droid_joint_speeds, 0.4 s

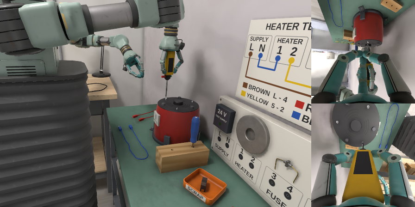R joints 102 7 -94 70 -114 112 52, 556 8 318, -1 1 -100, -90 43 1, 41, tips 0 -30 146, 25 15 146, -23 13 146. L joints 71 63 -75 118 -94 52 82, 477 153 267, 25 -73 -64, 71 59 -39, 0, tips 0 6 146, 6 -5 147, -7 -4 147. Torso joints 464. Base. Camera 149 -770 481, 39 85 -35, 92 -40 5

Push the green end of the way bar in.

[-0.06, 0.01, -0.01, 0.03, -0.03, -0.06, 0.05, 0.82, 0.000, 0.000, 0.000, -0.001, -0.002, 0.000, -0.001, 0.002, 0.003, 0.00, 0.00, 0.00, 0.00, 0.00, 0.00, 0.00, 1.00, 0.000, 0.000, 0.000, 0.000, 0.000, 0.000, 0.000, 0.000, 0.000, 0.000, 0.000, 0.000, 0.000]
